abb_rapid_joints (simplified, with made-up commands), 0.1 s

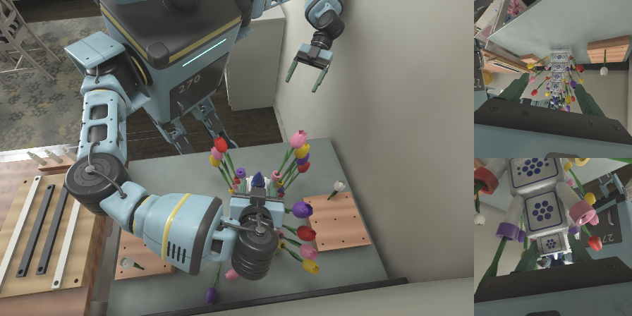R joints 118 37 -99 64 -30 96 82, 523 -178 324, -50 66 -56, -80 -59 2, 56. L joints 103 88 -84 131 129 -47 -56, 372 228 306, 14 -81 -57, 99 17 1, 90. Torso joints 433. Base. Camera 666 -377 853, -39 36 -85, 72 69 -3
T_ROB_R: MoveAbsJ [117.6,36.7,-98.5,64.2,-29.6,95.9,82.0], v10, fine, tool0;
T_ROB_R: g_MoveTo 56.3;
T_ROB_L: MoveAbsJ [103.3,87.8,-83.6,130.9,129.2,-47.0,-55.8], v10, fine, tool0;
T_ROB_L: g_MoveTo 89.7;
Set_torso [432.8];
Set_base [0.0,0.0,0.0];

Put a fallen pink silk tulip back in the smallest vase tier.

T_ROB_R: MoveAbsJ [118.0,36.7,-98.5,64.2,-29.9,96.0,82.1], v20, fine, tool0;
